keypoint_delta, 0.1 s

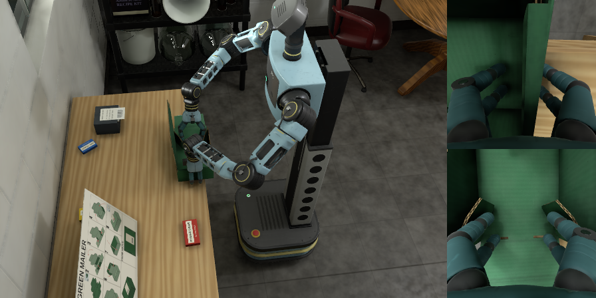R -136 1567 1365, -2 91 -42, -99 -7 -11, 73, tips 18 -46 132, 19 43 132, -19 42 132, -19 -42 132. L -113 1598 1165, -1 100 2, 13 2 -99, 42, tips 19 29 131, 19 -29 131, -19 -30 131, -19 30 131. Base. Camera 2395, 0 77 64, 100 -1 0

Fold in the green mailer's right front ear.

R494495504504491501543508502t500507500i500489499m500491499r500509499 L499508503504499485500502506t500499500i500489502m500491502r500500500 B500500500
